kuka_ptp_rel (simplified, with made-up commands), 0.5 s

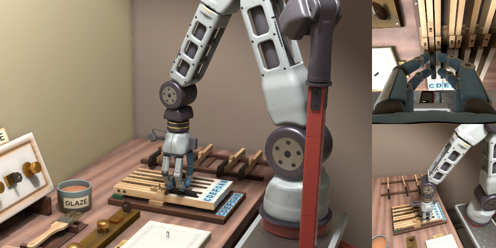R joints 12 14 139 1 27 78, 633 -67 81, -1 1 -100, -1 -100 -1, 14, tips 19 -15 147, 18 15 146, -18 15 147, -18 -14 146. Torso joints 370. Camera 11 1376 708, 37 -89 -28, -92 -39 1

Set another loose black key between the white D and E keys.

PTP_REL {A1 9.45, A2 -0.68, A3 -2.24, A4 -1.02, A5 2.66, A6 9.70}
GRIP(13.7)
